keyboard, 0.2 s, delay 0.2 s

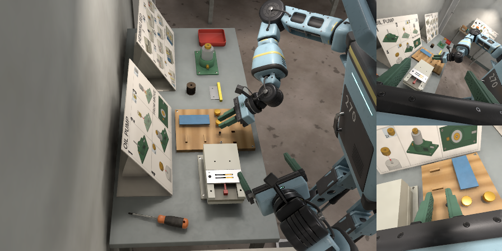R 157 1109 1004, -77 64 -4, -5 0 100, 26. L 207 788 566, -20 32 93, 92 -27 29, 110. Base. Camera 1193, 2 75 66, 100 -3 0

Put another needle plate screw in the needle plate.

R> f1 w1
